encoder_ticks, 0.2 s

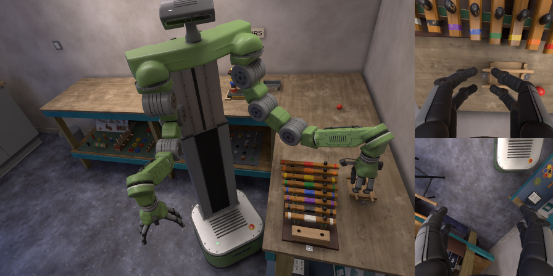R joints 28 -36 92 63 105 165 -13, 387 -361 145, 0 0 -100, 0 100 0, 126, tips 18 -74 147, 18 74 147, -18 74 147, -18 -74 147. L joints 24 25 27 64 113 157 51, 553 406 105, 0 -1 -100, -79 62 -1, 23, tips 18 20 147, 18 -19 146, -18 -20 147, -18 20 146. Torso joints 738. Base. Camera 963 -277 955, -75 21 -62, 38 91 -15
2369,1637,3094,2760,3240,3926,1895,126,18,-74,147,18,74,147,-18,74,147,-18,-74,147,2322,2330,2358,2775,3335,3830,2624,23,18,20,147,18,-19,146,-18,-20,147,-18,20,146,738,0,0,2048

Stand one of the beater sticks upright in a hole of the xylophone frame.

2369,1637,3094,2759,3240,3926,1895,126,18,-74,147,18,74,147,-18,74,147,-18,-74,147,2337,2364,2302,2801,3325,3833,2796,23,18,20,147,18,-19,146,-18,-21,147,-18,20,146,738,0,0,2048
